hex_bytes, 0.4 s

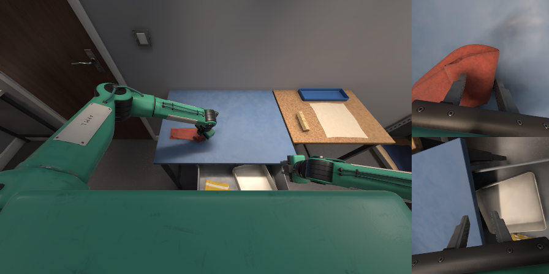R 379 643 234, -1 92 39, 1 39 -92, 39. L -23 702 459, -17 97 17, 67 24 -70, 49. Base. Head 0 57. Camera 907, 0 84 54, 100 0 0

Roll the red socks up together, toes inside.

800800800800800800A6480479F82D7FE8037EABFB800800800800800
